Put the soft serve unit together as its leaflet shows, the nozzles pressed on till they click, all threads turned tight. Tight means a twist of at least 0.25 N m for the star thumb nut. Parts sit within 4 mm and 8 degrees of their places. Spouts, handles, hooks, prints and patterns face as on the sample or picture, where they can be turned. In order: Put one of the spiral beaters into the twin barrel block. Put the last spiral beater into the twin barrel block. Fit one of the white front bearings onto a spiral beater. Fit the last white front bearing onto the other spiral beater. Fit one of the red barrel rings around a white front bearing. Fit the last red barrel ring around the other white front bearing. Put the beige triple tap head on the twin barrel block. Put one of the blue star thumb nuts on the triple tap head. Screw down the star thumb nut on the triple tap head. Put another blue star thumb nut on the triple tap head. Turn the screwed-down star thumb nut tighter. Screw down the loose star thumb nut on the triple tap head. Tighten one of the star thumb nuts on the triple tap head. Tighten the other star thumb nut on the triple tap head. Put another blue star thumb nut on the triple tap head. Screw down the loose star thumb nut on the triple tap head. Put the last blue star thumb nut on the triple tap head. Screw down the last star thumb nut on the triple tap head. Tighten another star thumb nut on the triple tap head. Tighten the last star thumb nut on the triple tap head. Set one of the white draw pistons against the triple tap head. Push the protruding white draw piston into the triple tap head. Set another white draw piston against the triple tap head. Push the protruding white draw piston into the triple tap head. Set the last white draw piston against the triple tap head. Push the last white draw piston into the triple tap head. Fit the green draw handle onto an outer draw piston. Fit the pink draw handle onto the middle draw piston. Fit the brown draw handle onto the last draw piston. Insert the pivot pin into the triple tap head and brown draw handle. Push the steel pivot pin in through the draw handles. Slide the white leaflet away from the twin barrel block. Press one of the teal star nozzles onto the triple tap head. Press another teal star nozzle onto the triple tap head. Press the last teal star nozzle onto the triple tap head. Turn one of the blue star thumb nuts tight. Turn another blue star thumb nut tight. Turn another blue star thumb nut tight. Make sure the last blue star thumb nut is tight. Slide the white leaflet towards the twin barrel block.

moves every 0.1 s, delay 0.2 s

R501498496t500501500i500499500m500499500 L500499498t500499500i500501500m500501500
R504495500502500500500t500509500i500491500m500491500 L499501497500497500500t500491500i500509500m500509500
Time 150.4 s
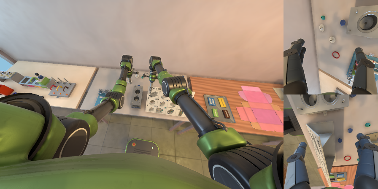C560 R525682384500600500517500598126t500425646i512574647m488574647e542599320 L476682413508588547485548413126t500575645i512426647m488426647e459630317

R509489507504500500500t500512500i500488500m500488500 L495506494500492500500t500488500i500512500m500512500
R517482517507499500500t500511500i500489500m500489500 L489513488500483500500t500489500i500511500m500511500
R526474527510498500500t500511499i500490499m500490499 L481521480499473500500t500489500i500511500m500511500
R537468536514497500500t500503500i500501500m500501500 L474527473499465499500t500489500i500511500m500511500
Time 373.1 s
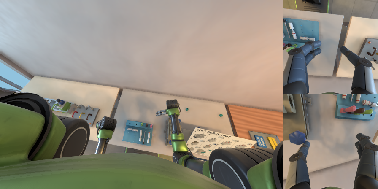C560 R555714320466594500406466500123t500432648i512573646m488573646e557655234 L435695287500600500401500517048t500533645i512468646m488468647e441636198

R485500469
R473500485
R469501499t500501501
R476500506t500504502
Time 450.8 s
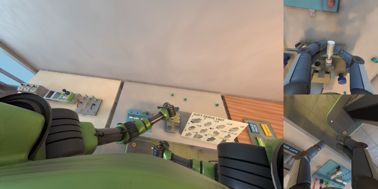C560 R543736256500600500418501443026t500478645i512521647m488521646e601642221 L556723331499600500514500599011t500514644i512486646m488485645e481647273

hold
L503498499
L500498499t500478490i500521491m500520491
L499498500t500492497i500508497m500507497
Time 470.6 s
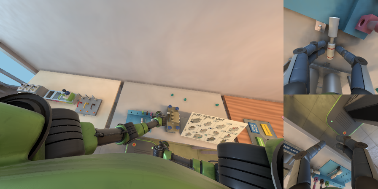C559 R542736256500600500418500443026t500478645i512521647m488521646e601642221 L543752322500600499491501600026t500522645i512479646m488478646e480647272

Lt500496500i500504500m500504500
Lt500496500i500504500m500504500
Lt500496500
Lt500501500i500499500m500504500
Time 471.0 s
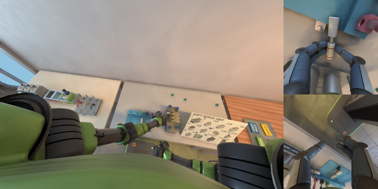C559 R542736256500600500418500443026t500478645i512521647m488521646e601642221 L543752322500600499491501600018t500518645i512483646m488482646e480647272

Lt500497499i500502500m500501500
L499500499t500493497i500505498m500504498
Lt500489496i500507498m500505498
Lm500506498
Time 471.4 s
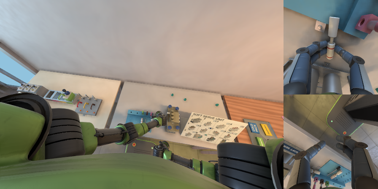C559 R542736256500600500418500443026t500478645i512521647m488521646e601642221 L543752322500600499491501600016t500517646i512484646m488484647e480647272

Li500507498m500507498
Lt500492497
hold
hold
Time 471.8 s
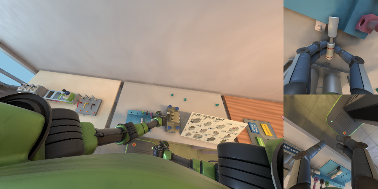C559 R542736256500600500418500443026t500478645i512521647m488521646e601642221 L543752322500600499491501600014t500515645i512484646m488484646e480647272

L504499497500501500500
L509498495500502500500
L515498492500503500500
L517498489500504500500
L516499487500504500500
L514500487500504500500
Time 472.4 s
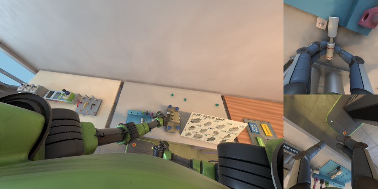C559 R542736256500600500418500443026t500478645i512521647m488521646e601642221 L545752321500600499493501600014t500515645i512484646m488484646e482647272

L511501487500504500500
L509501488t500494498i500506498m500505498
L506500491t500498499i500502499m500502499
L503500495500501500500t500501500i500499500m500499500
